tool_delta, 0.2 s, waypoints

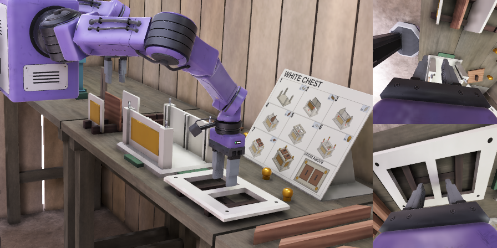R 122 536 1499, 0 100 0, -49 0 87, 52. L -213 386 1982, 1 100 -1, 87 0 49, 36. Base. Camera 1417, 1 26 97, 100 -5 0

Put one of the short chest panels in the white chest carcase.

R500500500 L572496504500501500500 B500500500
